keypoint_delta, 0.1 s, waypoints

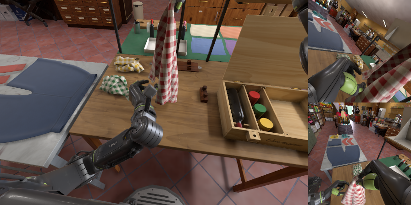R 54 103 408, -34 86 -37, -72 1 70, 0, tips 13 44 125, 17 52 126, 6 45 63, -10 43 56, -22 42 51. L -12 342 376, 49 26 83, 86 0 -50, 14, tips 15 -26 124, 15 -68 126, 6 -43 74, -10 -40 67, -21 -39 60. Base. Head 8 50. Camera 529, 0 77 64, 100 0 0

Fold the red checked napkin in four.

R500500500499500500500501501t507537481i508463478m500500500r500500500l501499501 L500500500497500502505500498t500500500i499500499m500500500r500500500l500501499 B500500500 E500500
